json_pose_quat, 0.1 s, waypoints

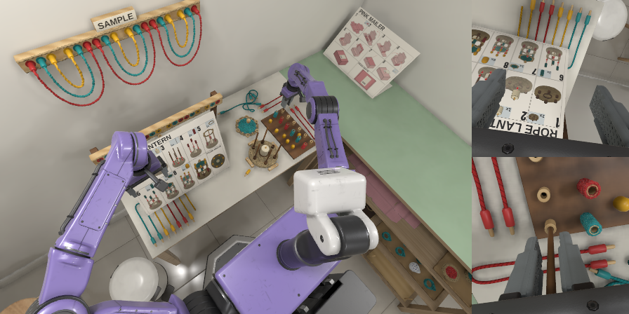R 542 -603 84, 0 0 -100, 6 100 0, 22. L 452 165 366, 0 0 -100, 0 100 0, 94. Base. Camera 121 182 1096, 30 -34 -89, -62 -78 9
{"right": {"position": [0.542, -0.603, 0.084], "rotation": [0.001, -0.030, -1.000, -0.001], "gripper": 0.022}, "left": {"position": [0.452, 0.165, 0.366], "rotation": [0.000, -0.001, 1.000, 0.000], "gripper": 0.094}, "base": [0.000, 0.000, 0.000]}

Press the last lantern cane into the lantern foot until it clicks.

{"right": {"position": [0.542, -0.603, 0.083], "rotation": [-0.001, -0.031, -1.000, 0.001], "gripper": 0.000}}
